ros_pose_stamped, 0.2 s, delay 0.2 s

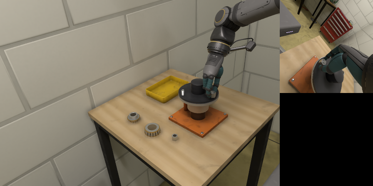R 399 39 126, 0 -1 -100, -10 99 -1, 12, tips 14 22 104, 13 56 106, 5 38 53. Base. Camera 67 561 504, 69 -52 -51, -65 -75 -12
pose: {position: {x: 0.3992, y: 0.0391, z: 0.1264}, orientation: {x: -0.052, y: 0.999, z: -0.005, w: 0.001}}
gripper: {position: 0.0124}
thumb: {thumb_x: 0.0138, thumb_y: 0.0222, thumb_z: 0.1043}
index: {index_x: 0.0133, index_y: 0.0562, index_z: 0.1056}
middle: {middle_x: 0.0055, middle_y: 0.0382, middle_z: 0.0527}
base: {forward: 0.0000, left: 0.0000, turn_left: 0.000}

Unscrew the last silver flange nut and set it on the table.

pose: {position: {x: 0.3979, y: 0.0376, z: 0.1263}, orientation: {x: 0.453, y: 0.892, z: -0.002, w: -0.002}}
gripper: {position: 0.0133}
thumb: {thumb_x: 0.0128, thumb_y: 0.0210, thumb_z: 0.1043}
index: {index_x: 0.0123, index_y: 0.0577, index_z: 0.1056}
middle: {middle_x: 0.0055, middle_y: 0.0373, middle_z: 0.0595}
base: {forward: -0.0001, left: 0.0000, turn_left: 0.000}
